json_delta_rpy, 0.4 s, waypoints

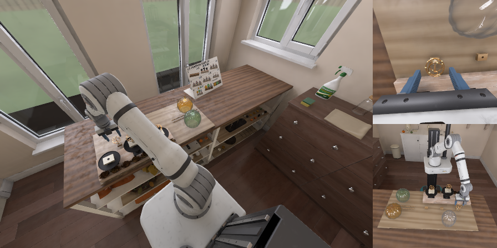R 654 158 112, 0 0 -100, -15 -99 0, 64. Base. Head -40 49. Camera -17 100 791, 50 -42 -76, -64 -77 0

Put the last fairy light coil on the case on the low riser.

{"arm": {"position": {"x": 0.0, "y": -0.1, "z": -37.8}, "rotation": {"roll": -0.2, "pitch": 0.5, "yaw": 0.0}}, "base": {"forward": -0.1, "left": 0.0, "turn_left": 0.0}}
